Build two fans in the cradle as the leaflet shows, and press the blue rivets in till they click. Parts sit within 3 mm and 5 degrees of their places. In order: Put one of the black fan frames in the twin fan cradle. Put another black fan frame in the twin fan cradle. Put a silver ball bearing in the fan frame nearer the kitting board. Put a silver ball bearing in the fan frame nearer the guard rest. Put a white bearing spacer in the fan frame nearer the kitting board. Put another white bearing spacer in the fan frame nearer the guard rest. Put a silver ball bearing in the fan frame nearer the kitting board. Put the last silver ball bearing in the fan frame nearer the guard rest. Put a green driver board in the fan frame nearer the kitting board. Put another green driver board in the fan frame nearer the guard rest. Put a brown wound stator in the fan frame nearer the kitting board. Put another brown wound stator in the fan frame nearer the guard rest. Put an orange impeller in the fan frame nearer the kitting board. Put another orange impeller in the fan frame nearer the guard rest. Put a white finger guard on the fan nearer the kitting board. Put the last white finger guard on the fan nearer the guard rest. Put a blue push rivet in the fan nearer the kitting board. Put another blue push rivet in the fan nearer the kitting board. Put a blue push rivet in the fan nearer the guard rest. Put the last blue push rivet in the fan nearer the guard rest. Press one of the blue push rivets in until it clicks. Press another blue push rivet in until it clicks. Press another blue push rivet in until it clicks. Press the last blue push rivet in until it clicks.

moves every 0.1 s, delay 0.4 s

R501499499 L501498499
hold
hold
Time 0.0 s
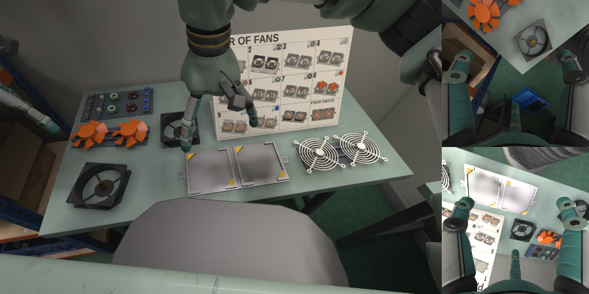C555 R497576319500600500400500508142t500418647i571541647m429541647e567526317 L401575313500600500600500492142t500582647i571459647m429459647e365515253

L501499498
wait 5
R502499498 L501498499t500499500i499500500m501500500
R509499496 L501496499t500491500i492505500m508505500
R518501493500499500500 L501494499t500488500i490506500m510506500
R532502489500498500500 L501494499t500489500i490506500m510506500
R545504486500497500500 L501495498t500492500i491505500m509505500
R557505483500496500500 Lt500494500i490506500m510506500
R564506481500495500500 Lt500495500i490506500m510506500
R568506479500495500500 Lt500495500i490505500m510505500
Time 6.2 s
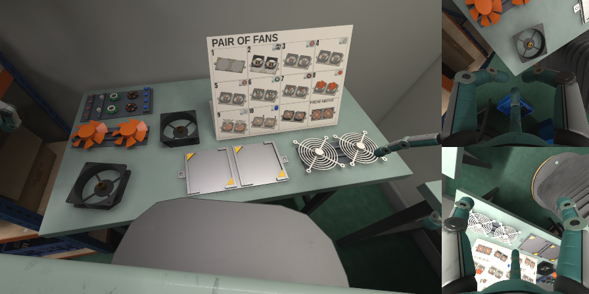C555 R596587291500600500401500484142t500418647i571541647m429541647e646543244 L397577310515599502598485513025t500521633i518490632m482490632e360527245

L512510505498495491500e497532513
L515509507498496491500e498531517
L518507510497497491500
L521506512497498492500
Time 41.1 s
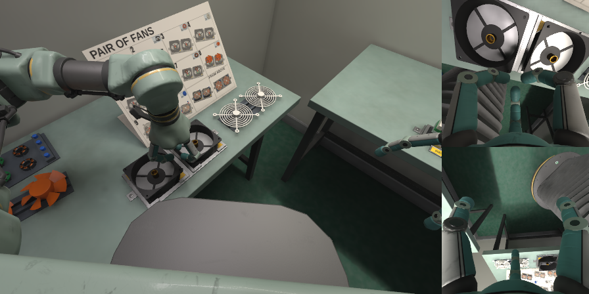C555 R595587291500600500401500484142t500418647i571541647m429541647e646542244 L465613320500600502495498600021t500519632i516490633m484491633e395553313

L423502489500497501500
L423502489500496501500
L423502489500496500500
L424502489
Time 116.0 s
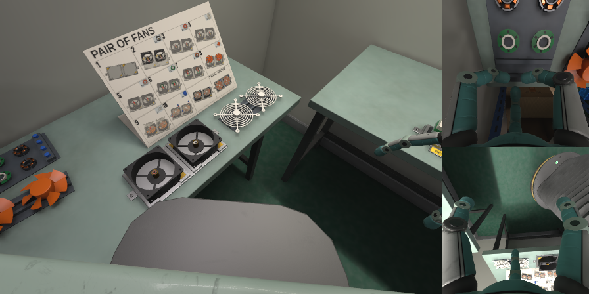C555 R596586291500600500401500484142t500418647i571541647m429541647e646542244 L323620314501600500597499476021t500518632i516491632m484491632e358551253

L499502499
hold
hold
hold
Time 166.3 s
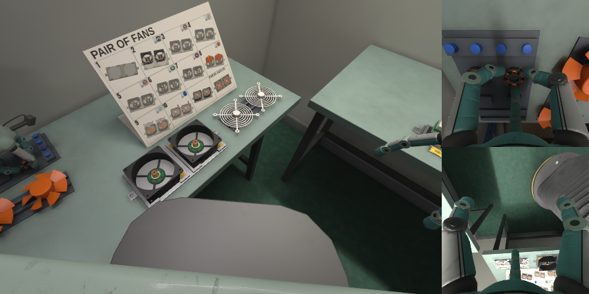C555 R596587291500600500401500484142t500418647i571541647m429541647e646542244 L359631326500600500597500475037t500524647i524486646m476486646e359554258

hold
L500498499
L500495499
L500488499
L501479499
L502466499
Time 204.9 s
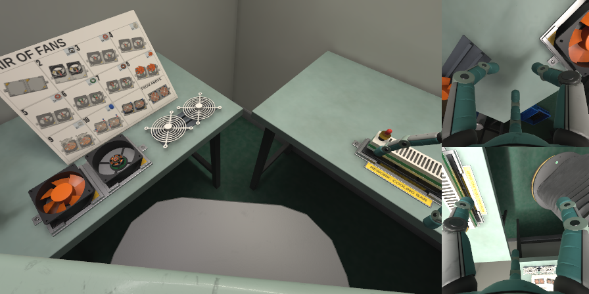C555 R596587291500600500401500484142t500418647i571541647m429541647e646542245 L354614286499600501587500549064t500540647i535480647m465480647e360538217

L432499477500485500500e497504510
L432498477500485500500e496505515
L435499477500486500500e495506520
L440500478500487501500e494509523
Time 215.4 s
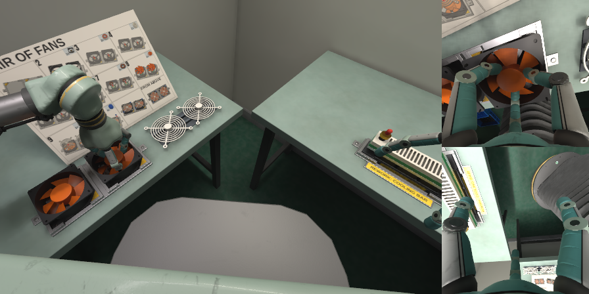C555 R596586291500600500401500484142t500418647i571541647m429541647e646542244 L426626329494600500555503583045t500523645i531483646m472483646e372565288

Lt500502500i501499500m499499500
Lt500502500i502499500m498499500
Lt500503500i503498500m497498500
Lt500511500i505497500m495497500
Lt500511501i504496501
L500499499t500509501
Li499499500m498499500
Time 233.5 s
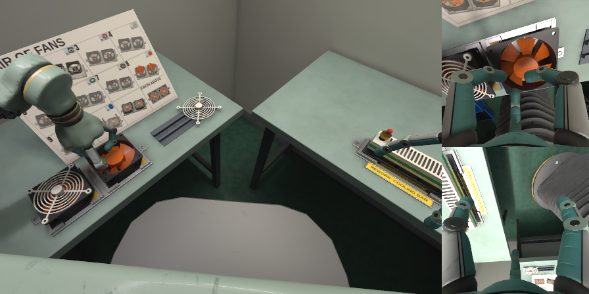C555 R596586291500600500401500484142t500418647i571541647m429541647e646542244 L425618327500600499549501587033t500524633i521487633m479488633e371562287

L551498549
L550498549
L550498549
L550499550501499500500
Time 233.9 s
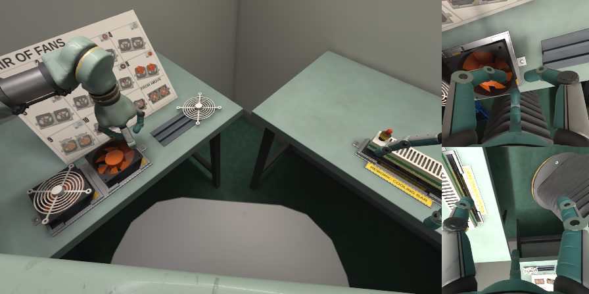C555 R595587291500600500401500484142t500418647i571541647m429541647e646542244 L440618343500600499549501587033t500524633i521487633m479488633e386565304

L550499550
L550499550
L549499549
L546501545
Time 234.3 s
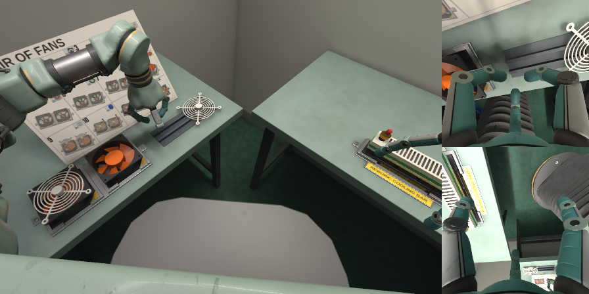C555 R595587291500600500401500484142t500418647i571541647m429541647e646542244 L456618358500600499549501587033t500524633i521487633m479488633e403564316

L541504539
L530509529
L519512519
L509510510
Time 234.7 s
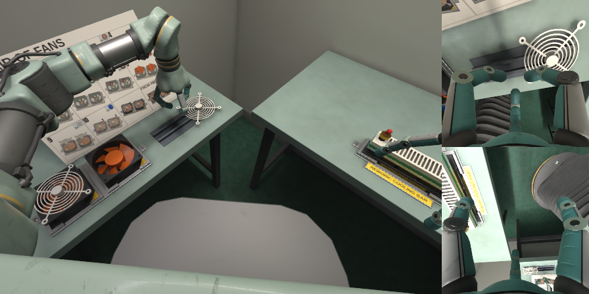C555 R595587291500600500401500484142t500418647i571541647m429541647e646542243 L473618375499600499548501588033t500524633i521487633m479488633e423562325

L503506504
hold
hold
hold
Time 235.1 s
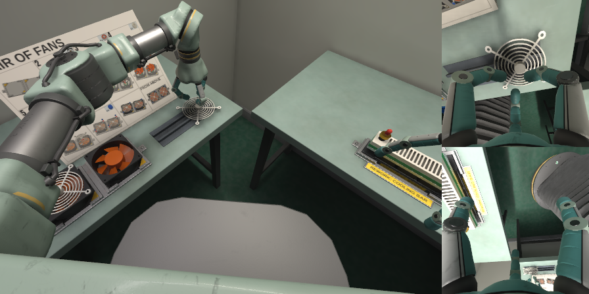C555 R595587290500600500401500484142t500418647i571541647m429541647e645542243 L480621383499600499548501588033t500524633i521487633m479488633e437562328

L500507498
L500514498
L500521498
L500522498e506519496
L499519498e506517497
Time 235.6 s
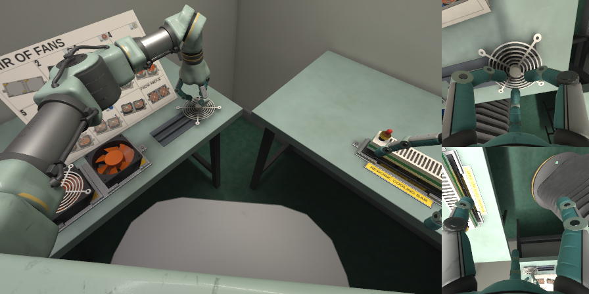C555 R595587291500600500401500484142t500418647i571541647m429541647e646542243 L481622384499600500548500588033t500524633i521487633m479488633e438562328

L499515498
L499509499
hold
hold
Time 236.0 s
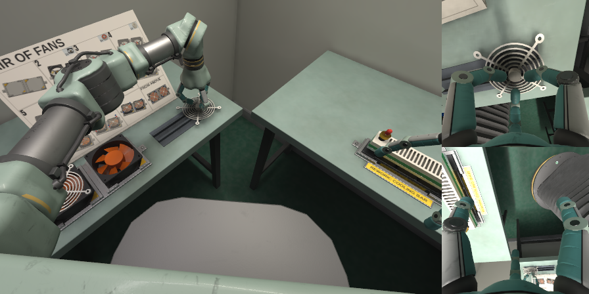C555 R595587291500600500401500484142t500418647i571541647m429541647e646542243 L481628384500600500548500588033t500524633i521487633m479488633e439567327

hold
hold
hold
Lm500500499
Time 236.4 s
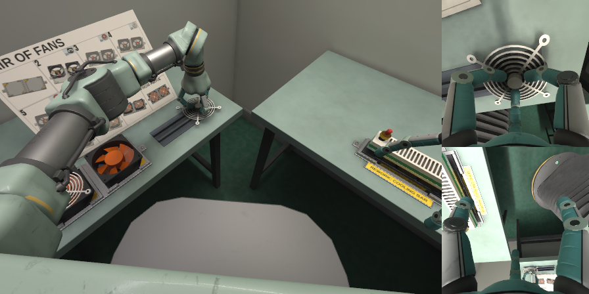C555 R595587291500600500401500484142t500418647i571541647m429541647e646542244 L481631384500600500548500588033t500524633i521487633m479488633e439569327

Lt500495500i495503500m505503500
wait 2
Lt500497500i496503500m504503500
Lt500497500i500501500m501500500
Lt500499500
Lt500499498i496502497m504502497
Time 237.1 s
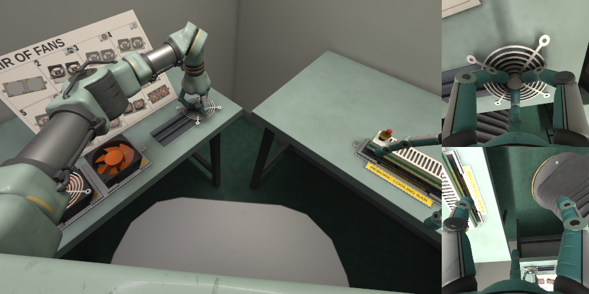C555 R595587291500600500401500484142t500418647i571541647m429541647e646542244 L481631384499600500548500588023t500520633i517490633m483490633e439569327

Lt500497497i492504495m507504495
Lt500495496i490506494m510506494
Li491505495m509505495
hold
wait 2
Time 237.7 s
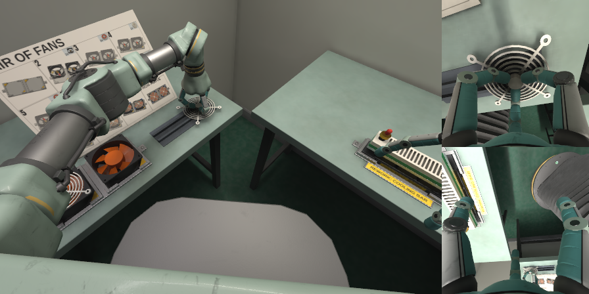C555 R595587291500600500401500484142t500418647i571541647m429541647e646542244 L481631384499600500548500588020t500519632i515491632m484492632e439569327

hold
L499498498
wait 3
L499497499
L499495499
L499488499
L498480498
L495468494
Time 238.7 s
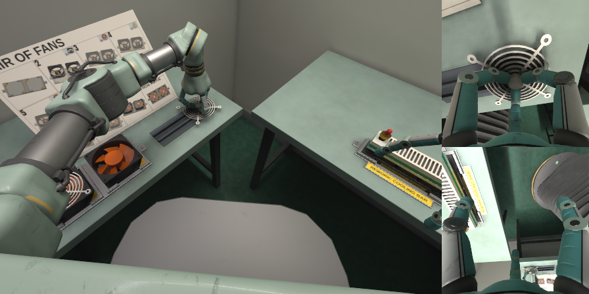C555 R595587291500600500401500484142t500418647i571541647m429541647e646542243 L481631384500600500548500588020t500518631i515492632m485492632e439569327

L489461489
L476464477
L464472465
L454484454
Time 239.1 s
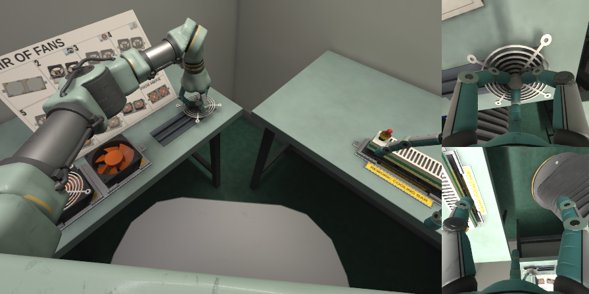C555 R595587291500600500401500484142t500418647i571541647m429541647e646542243 L481627383500600500548500588020t500518631i515492632m485492632e438566327

L450492449
L448497448
L448498448
L448499448
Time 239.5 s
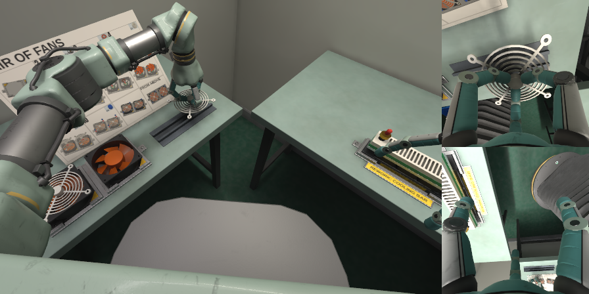C555 R595587291500600500401500484142t500418647i571541647m429541647e646542243 L471617374499600501548500588020t500518631i515492632m485492632e423562325

L448499448e442505463
L448499448e445505460
L448499448
L448499448
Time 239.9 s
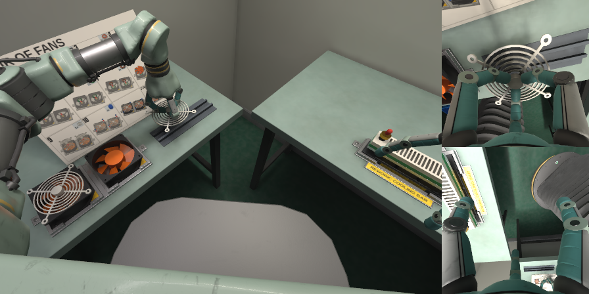C555 R595587291500600500401500484142t500418647i571541647m429541647e646542243 L458617360500600501548500588020t500518631i515492632m485492632e402563316

L449499449
L452499451
L457499456
L466500465
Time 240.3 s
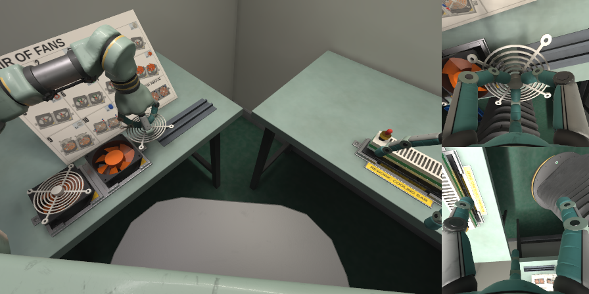C555 R595587291500600500401500484142t500418647i571541647m429541647e646542244 L440617343500600501548500588020t500518631i515492632m485492632e385564303

L475501474
L485500484
hold
hold
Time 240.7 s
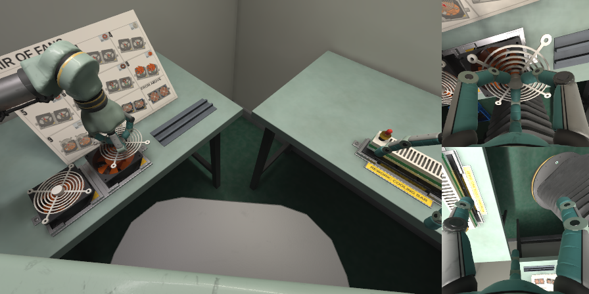C555 R596587291500600500401500484142t500418647i571541647m429541647e646542244 L429617331500600500548500588020t500518631i515492632m485492632e373563289

hold
hold
L499504499
L499508499499500501500
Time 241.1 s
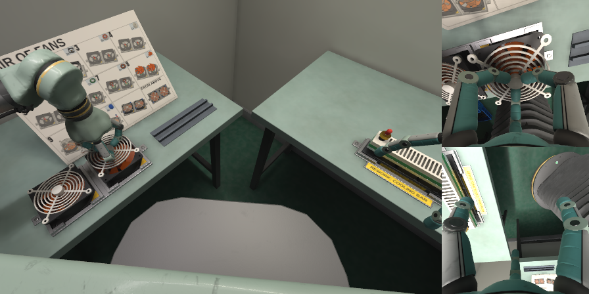C555 R596587291500600500401500484142t500418647i571541647m429541647e646542244 L425617327500600500548500588020t500518631i515492632m485492632e369562284

L499512499
L500511499
L500510499
L500507499
L500506499
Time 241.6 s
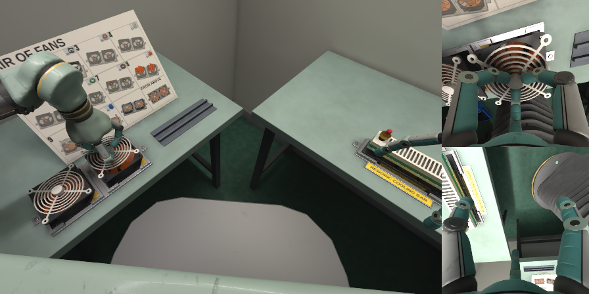C555 R596587291500600500401500484142t500418647i571541647m429541647e646542244 L425620327499600499548501588020t500518631i515492632m485492632e370563284

L500505499
L500505499
L500504499
hold
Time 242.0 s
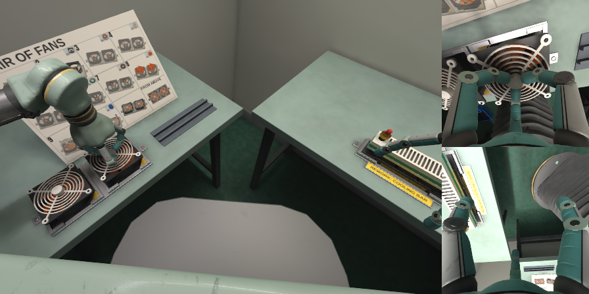C555 R596587291500600500401500484142t500418647i571541647m429541647e646542244 L425623327499600499548501588020t500518631i515492632m485492632e370564284

hold
hold
hold
hold
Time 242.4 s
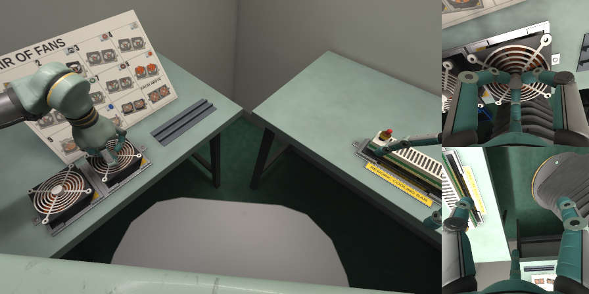C555 R596587291500600500401500484142t500418647i571541647m429541647e646542244 L425624327499600499548502588020t500518631i515492632m485492632e370565284

hold
L500500499
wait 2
Lt500498499i495502498m504502498
Lt500500501i499500500m501500500
Lt500502500i501499500m499499500
Lt500503500i502499500m498499500
Lt500504500i503498500m497498500
Lt500504500i503498500m496498500
Li504498500
Lt500503500m497498500
hold
Li502499501m498499501
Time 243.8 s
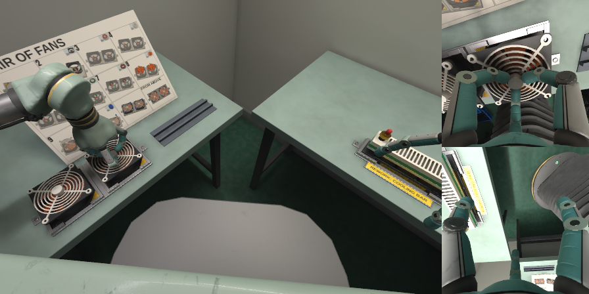C555 R596587291500600500401500484142t500418647i571541647m429541647e646542244 L425624327499600499548501588025t500522631i518490632m482491632e370565284

Lt500501501
hold
Li501499501
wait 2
L500493499
L500486499t500500501i500500501
L500475499i500500501
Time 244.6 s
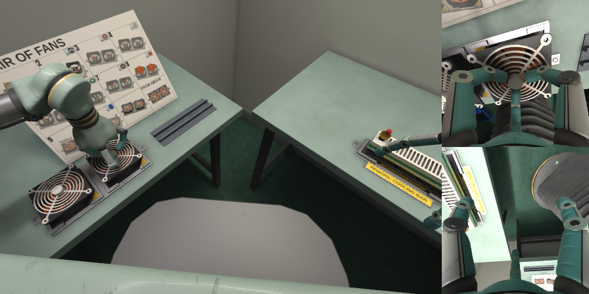C555 R595587291500600500401500484142t500418647i571541647m429541647e646542244 L425624327499600499548501588032t500525631i521489632m479489632e370565284

L500467499t500499500
L500464499t500499500
L500467499m500499500
L500476499i500499500
hold
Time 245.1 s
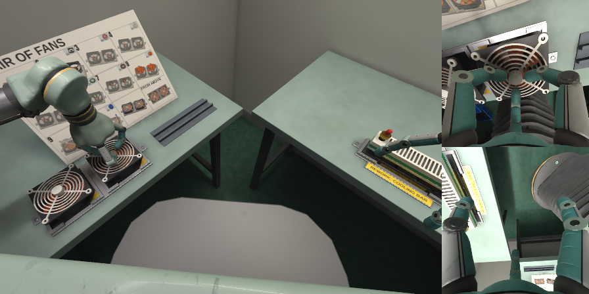C555 R596587291500600500401500484142t500418647i571541647m429541647e646542244 L425619327499600499548501588033t500525632i521488633m479489632e370562284

hold
hold
hold
hold
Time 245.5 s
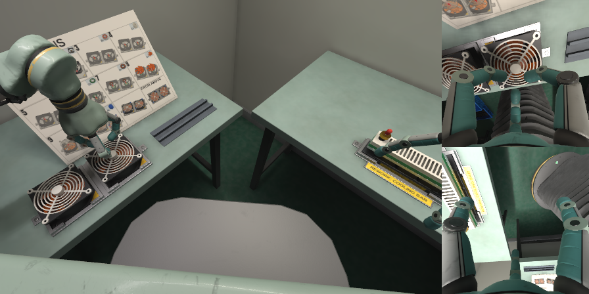C555 R595587291500600500401500484142t500418647i571541647m429541647e646542244 L425610327499600499548501588033t500524632i521488633m479488632e370559285

B497505500
B492515500
B486527500
B481538500
B476547500
B472554500
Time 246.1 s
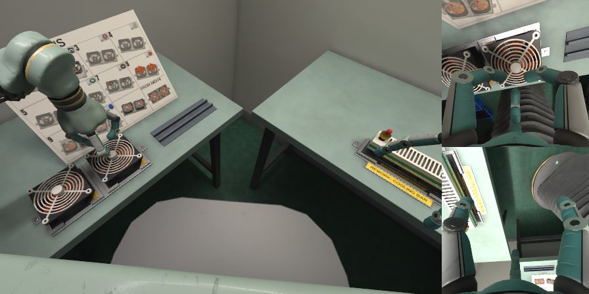C555 R595587291500600500401500484142t500418647i571541647m429541647e644542243 L424610327498600499548502588033t500524632i521488633m479488632e368559284

B469559500
B468562501
B467564501
B468563501
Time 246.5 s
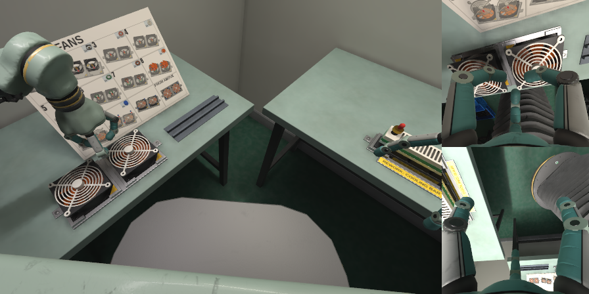C555 R595586291500600500401500484142t500418647i571541647m429541647e646541244 L424610327499600499548501588033t500524632i521488633m479488632e369559284

B469560500
B472554500
B476546500
B481537500
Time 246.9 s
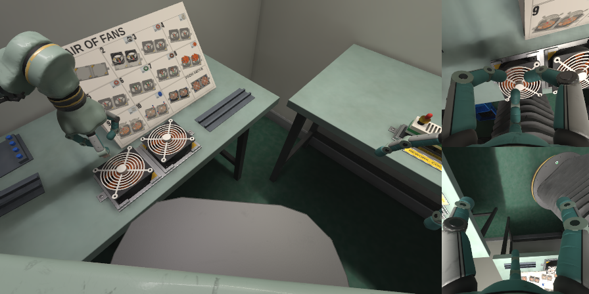C555 R595587291500600500401500484142t500418647i571541647m429541647e643542243 L425610327499600499548502588033t500524632i521488633m479488632e366559284

B486526500
B492515500
hold
hold
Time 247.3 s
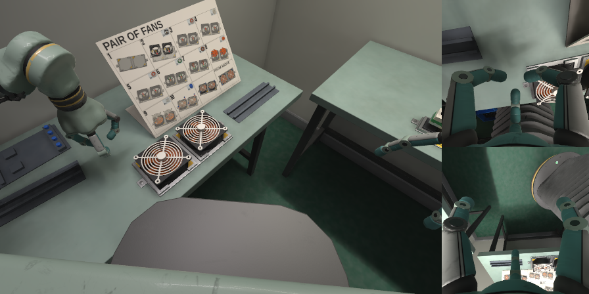C555 R596586291500600500401501484142t500418647i571541647m429541647e646542244 L425611328499600499548501588033t500524632i521488633m479488632e370559286

hold
hold
hold
hold
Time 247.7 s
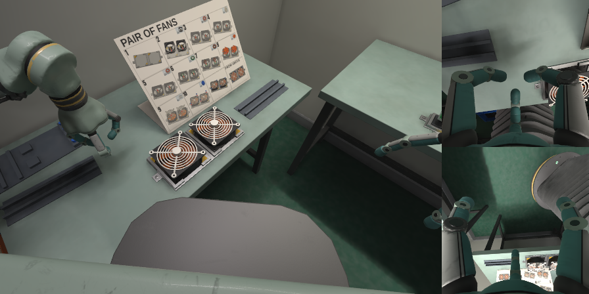C555 R596587291500600500401500484142t500418647i571541647m429541647e647542244 L425610328499600499548501588033t500524632i521488633m479488632e371559286

hold
hold
hold
hold
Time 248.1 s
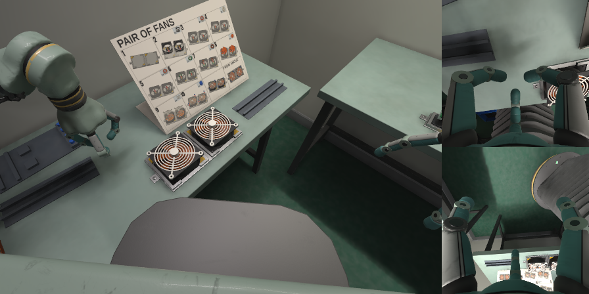C555 R595587291500600500401500484142t500418647i571541647m429541647e646542244 L425610327499600499548501588033t500524632i521488633m479488632e370559285

hold
hold
L492500502500501500500t500496501i495503500m504502501
L483502506500503500500
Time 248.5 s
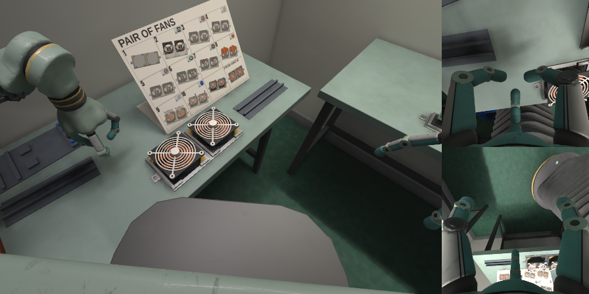C555 R595587291500600500401500484142t500418647i571541647m429541647e646542244 L425610327499600499548502588033t500524632i521488633m479488632e370559285

L469504512500505500500t500496500m504502500
L457507517500507499500t500498498i496503497m504503497
L446509521501509499500t500490494i487508490m514508490
L438510524501510499500t500499499i496502498m504502498
L435511526501511500500t500494497i491505495m509505495
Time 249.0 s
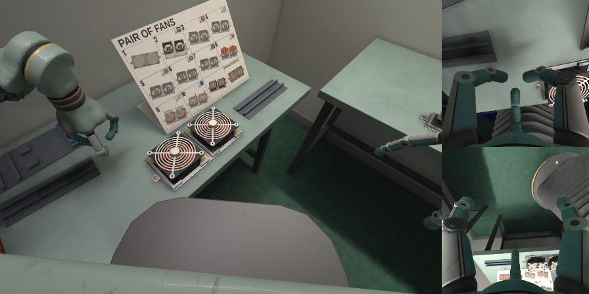C555 R595587291500600500401500484142t500418647i571541647m429541647e646542244 L421611329499600499550502587025t500520633i517490633m482489633e369558283

L434512526501511500500t500504503i507496505m493496505
L439516524501510500500t500503503
L446519521501509500500m493496505
L461522515501508500500i504498502
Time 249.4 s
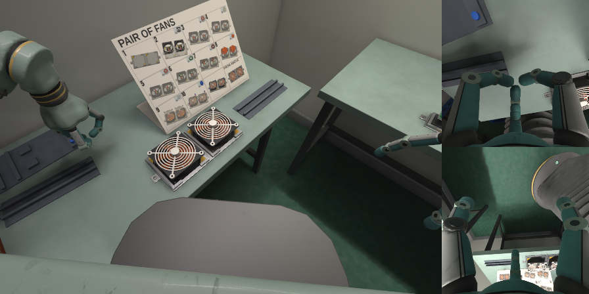C555 R596587291500600500401500484142t500418647i571541647m429541647e646542244 L404614336500600499558501581009t500515630i509495628m490494628e366557277

L475521509501506500500
L488515504
L495508501501502501500
hold
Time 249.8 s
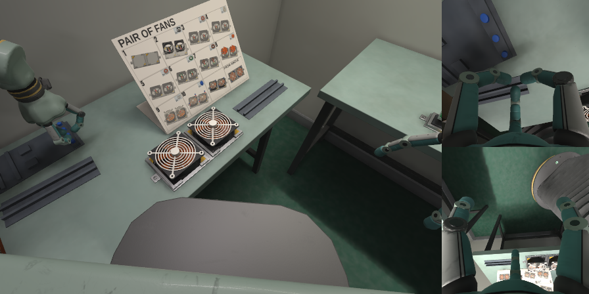C555 R596587291500600500401500484142t500418647i571541647m429541647e646542244 L388619342500600499565500576020t500518632i515491632m485491632e365558276

hold
hold
L502505502
L503511504500501500500
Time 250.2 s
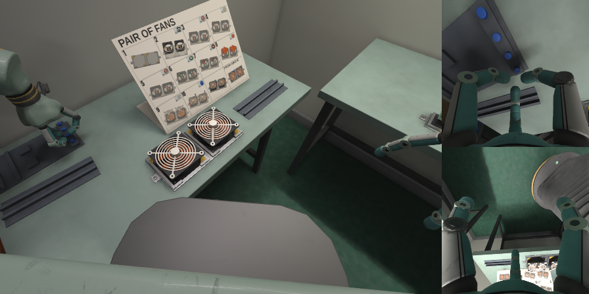C555 R596587291500600500401500484142t500418647i571541647m429541647e646542244 L384624344500600500568500573021t500518633i516491632m484491633e365559276

L503516505
L502518503
L501516500
L501513499
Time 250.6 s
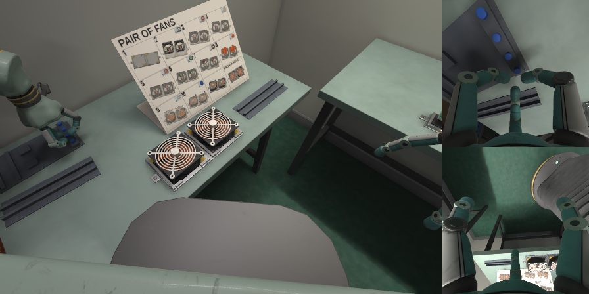C555 R596587291500600500401500484142t500418647i571541647m429541647e646542244 L384625345500600500569500573021t500518633i516491632m484491633e366559277

hold
hold
hold
hold
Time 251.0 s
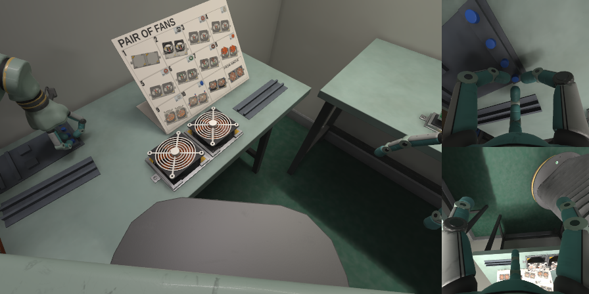C555 R596587291500600500401500484142t500418647i571541647m429541647e646542244 L385631346500600500569500572021t500518633i516491632m484491633e366562278

L500499499t500495500i497502500m503502500
Lt500494500i496502500m504503500
Li496502500m504503500
Lt500496500i496502500m504502500
Lt500496500i496502500m504502500
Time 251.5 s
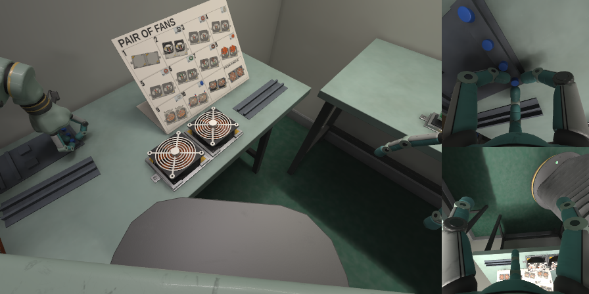C555 R596587291500600500401500484142t500418647i571541647m429541647e646542244 L385632346500600500569500572021t500518633i516491632m484491633e366562278

Lt500500499i499500500m501500500
Lt500499498i497502497m503502497
Lt500497497i494503495m506503495
Lt500495497i493504495m507504495
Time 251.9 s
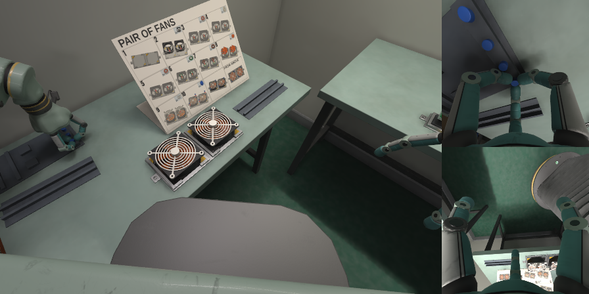C555 R596587291500600500401500484142t500418647i571541647m429541647e646542244 L385632346500600500569500572010t500512633i512493633m488494633e366562278

hold
hold
hold
hold
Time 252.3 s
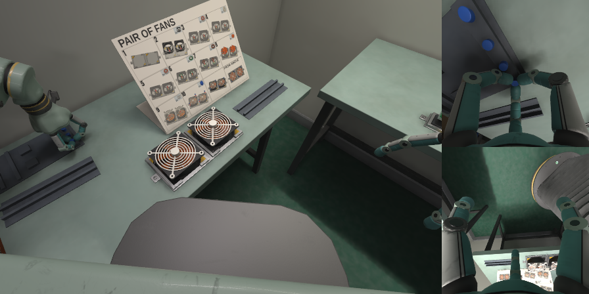C555 R596587291500600500401500484142t500418647i571541647m429541647e646542244 L385632346500600500569500572008t500512632i511494632m489494632e367562278

L501498499
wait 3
L500497499
L500495499
L500487499
L501479499
L503466498
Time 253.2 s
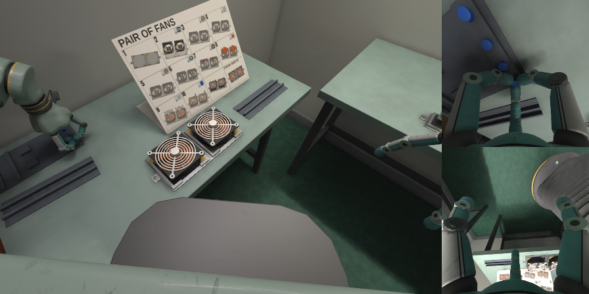C555 R596587291500600500401500484142t500418647i571541647m429541647e646542244 L385632346500600500569500572008t500511632i511494632m489494632e366562278

L508457496
L524458490
L542466483
L558479476
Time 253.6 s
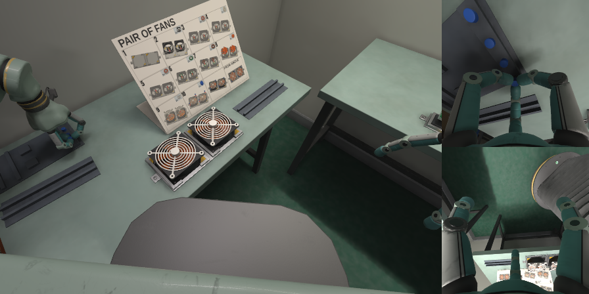C555 R596587291500600500401500484142t500418647i571541647m429541647e646542244 L385627345500600500569500572008t500511632i511494632m489494632e366560278

L565489473
L568495472
L569498471
L569499471
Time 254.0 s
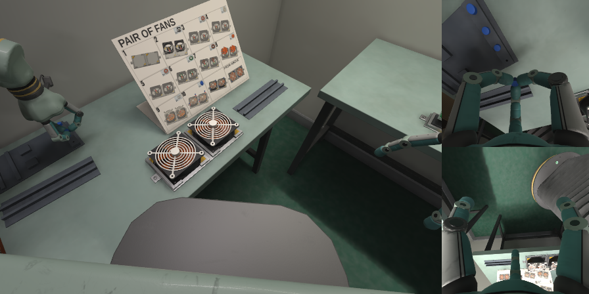C555 R596587291500600500401500484142t500418647i571541647m429541647e646542244 L397616341500600500569500572008t500511632i511494632m489494632e366557277

L569499471
L569499471
L568499472
L568499472
